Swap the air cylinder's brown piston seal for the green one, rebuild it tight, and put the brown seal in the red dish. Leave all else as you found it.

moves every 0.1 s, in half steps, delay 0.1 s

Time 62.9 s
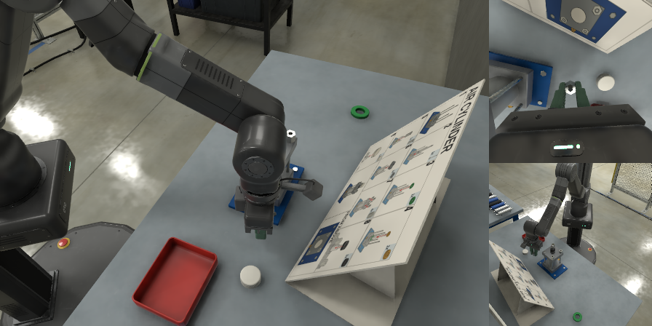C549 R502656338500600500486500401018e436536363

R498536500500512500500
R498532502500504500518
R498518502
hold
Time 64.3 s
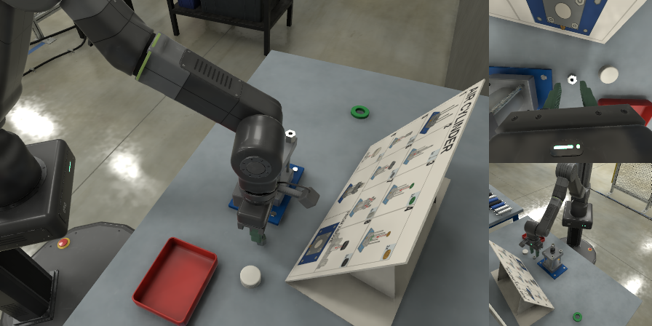C549 R501654340500600501467500406036e436536363

R473412552500574500500
R472412556500580500500
R472412558500582500500
R472410558500582500500
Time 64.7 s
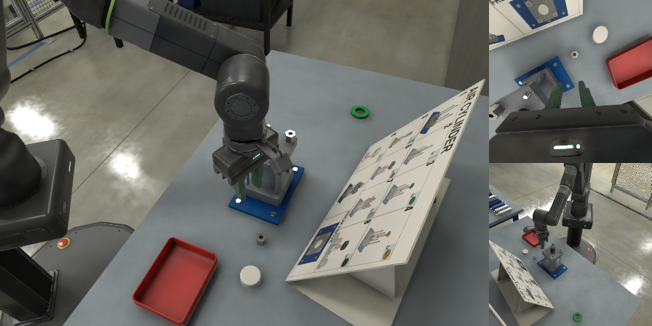C549 R496635351500600500422500437031e424524369

R472410556502582500500
R474414556502584502500
R478420558500584502500
R494444559500586500500
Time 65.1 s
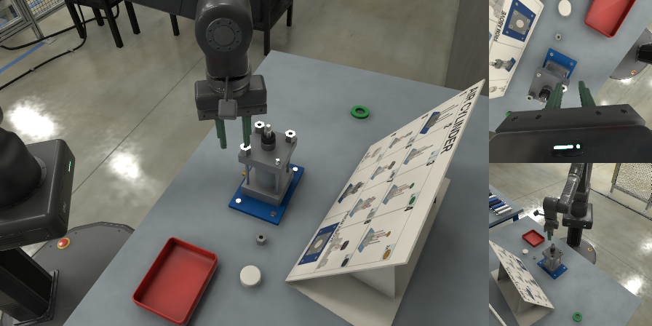C549 R491615364500600500400500496031e410515374

R510474559500586500500
R532512560500584500500
R546538559502582500500
R545548547502568500500
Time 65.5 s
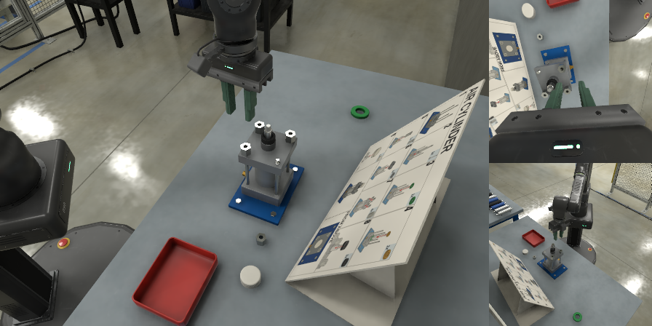C549 R495613377500600499418500557031e409515380

R536546534500550500500
R521542521500530498500
R509540509500514498500
R500538502
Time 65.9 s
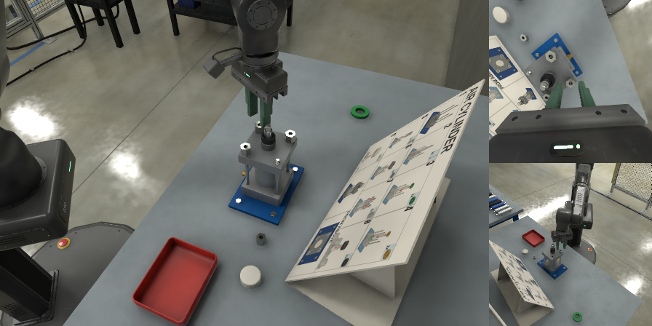C549 R502623384500600500441500581031e419522384

R498536500500500500469
R498520500
R498506500
hold
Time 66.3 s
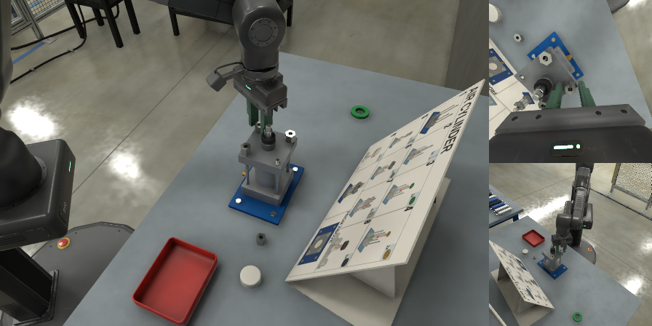C549 R502629384500600500442500581031e422524385

hold
hold
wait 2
R498498500502452500500
R498498500502402500500
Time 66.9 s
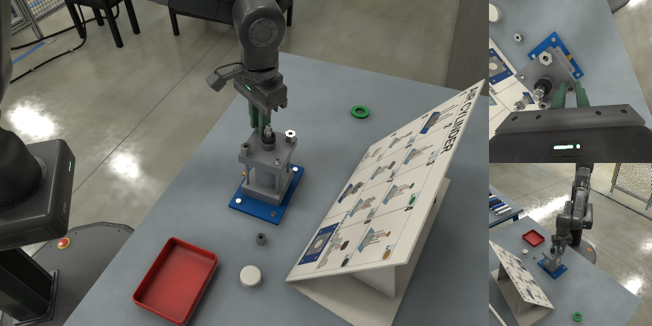C549 R502629384500600500438500578018e422524385

R498498500500384500500
R498498500500384500500
R498498500502384500500
R498498500500382500500
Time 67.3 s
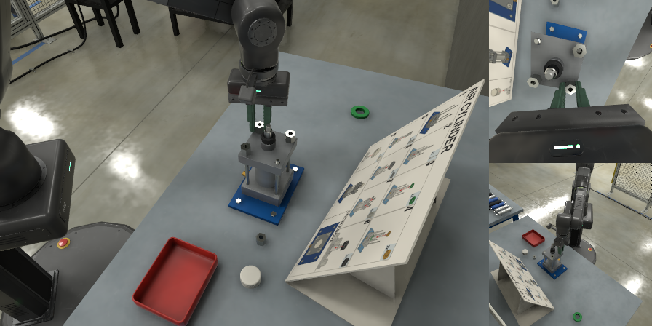C549 R502629384500600500400500503018e422524385

R498498500500382500500
R498498500500384500500
R498498500500384500500
R498498500500384500500
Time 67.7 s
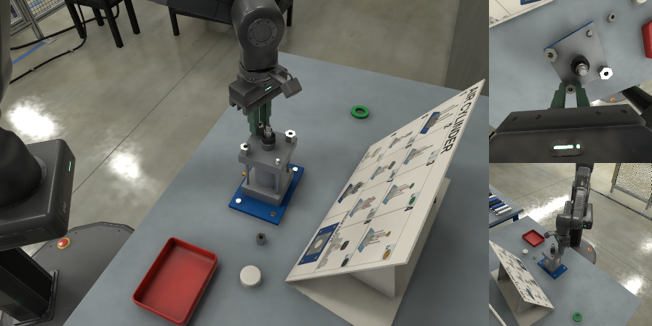C549 R502629384500600500435500424018e422524385

R498498500500384500500
R498498500500384500500
R498498500500382500500
R498498500500382500500
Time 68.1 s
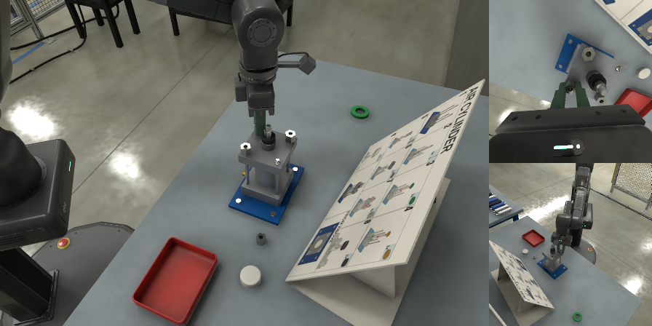C549 R502629384500600500519500402018e422524385

R498498500500384500500
R498498500500384500500
R498498500500384500500
R498498500500384500500
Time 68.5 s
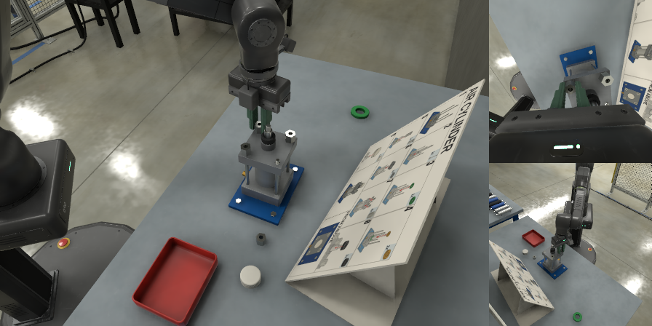C549 R502629384500600500588500453018e422524384

R498498500500382500500
R498498500500382500500
R498498500500384500500
R498498500500384500500
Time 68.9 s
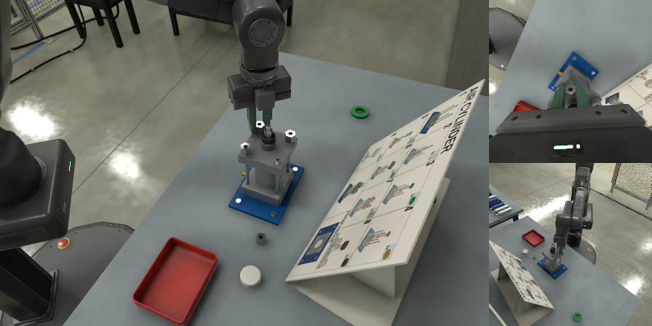C549 R502629384500600500592500540018e422524384

R498498500500384498500
R498498500500392498514
R498498500500432500508
R496498500500476500500
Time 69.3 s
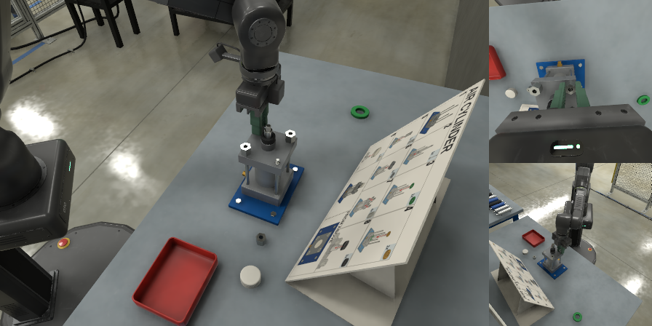C549 R502629384500600500534500594020e422524385

hold
R498498500
hold
R498500500500508498500
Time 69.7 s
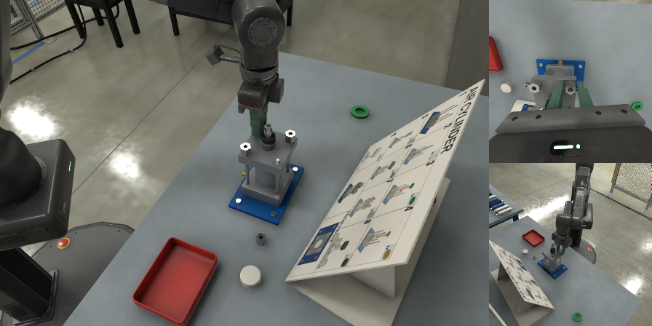C549 R502629384500600500530500595026e422524385

R498500500500548498500
R498498500500592500500
R500498500500612500500
R498498500500614500500
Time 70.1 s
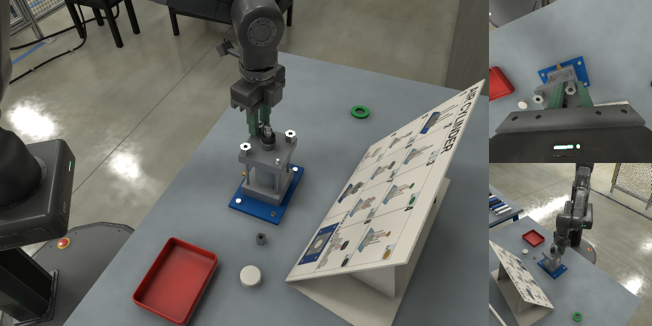C549 R502629384500600500570500571026e422524385

R498498500500614500500
R498498500500614500500
R498500500500614500500
R498500500500614500500
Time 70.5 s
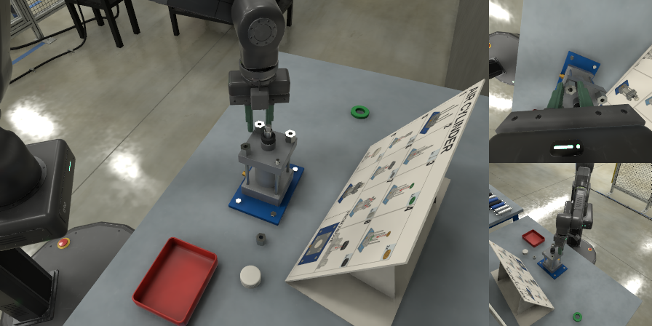C549 R502629384500600500600500492026e422524385

R498498500500614500500
R498498500500614500500
R498498500500614500500
R498498498500614500500
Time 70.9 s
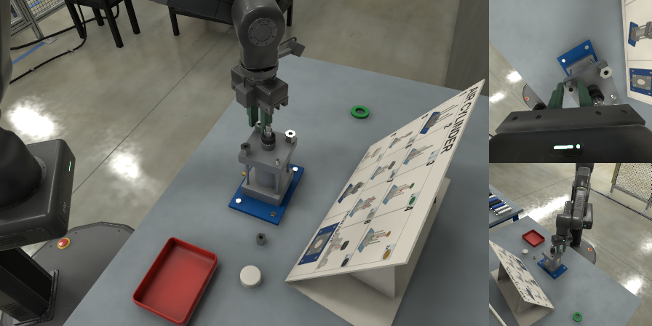C549 R502629384500600500558500418026e422524385

R498498498500614500500
R498498500500614500500
R498500500500612500500
R498500500500612498500
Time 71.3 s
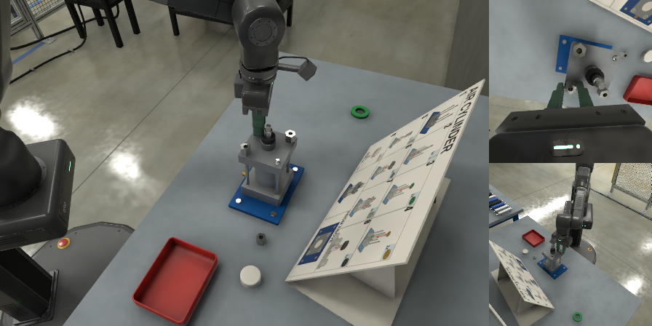C549 R502629384500600500475500403026e422524385

R498498500500614498500
R498498500500614500500
R498498500502614500500
R498498500502614500500
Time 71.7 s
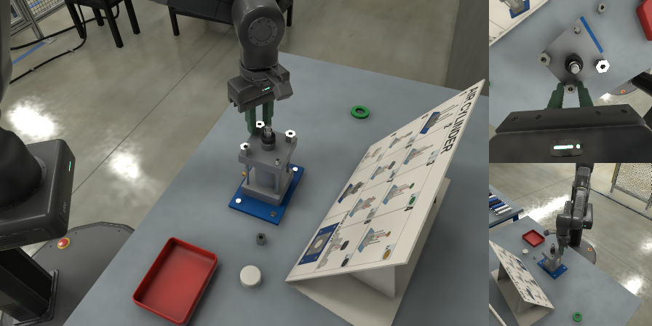C549 R502629384500600500410500457026e422524385

R498498500500614500500
R498500500500614500500
R498500500500614500500
R498498498500606500474
